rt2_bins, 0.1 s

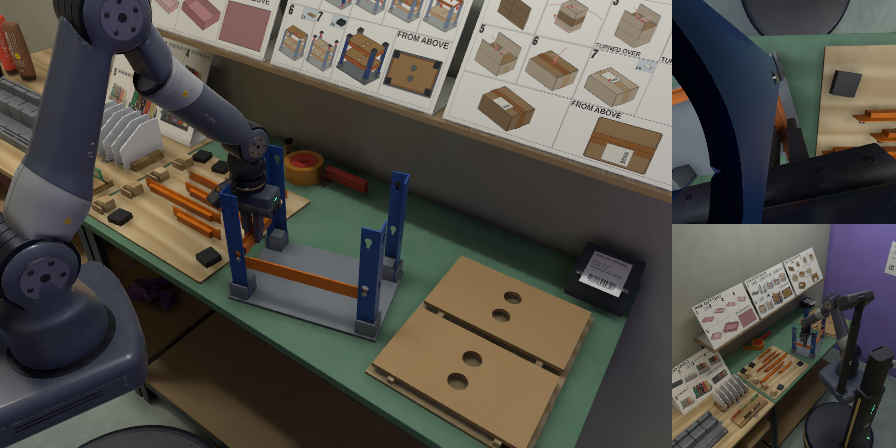R 447 96 109, -1 0 -100, -60 80 1, 12. Base. Camera 120 -721 817, 43 66 -62, 85 -53 2

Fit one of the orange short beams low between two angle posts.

0 128 128 128 127 127 128 195 128 128 128
